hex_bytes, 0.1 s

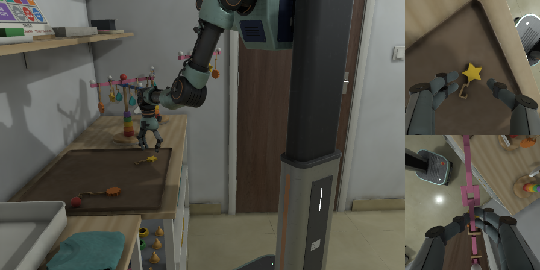R 13 133 1684, -1 100 0, -80 -1 60, 2, tips 0 -10 145, 12 9 146, -12 9 146. L -240 505 1300, -1 100 1, 84 2 -54, 51, tips 0 35 145, 12 -33 146, -12 -34 146. Base. Camera 1390, -1 33 94, 100 2 0

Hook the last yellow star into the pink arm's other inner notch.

800800800800800800FFF8008008008008008008008008008027FE85A80080080097A800800800800800800800800800800800800
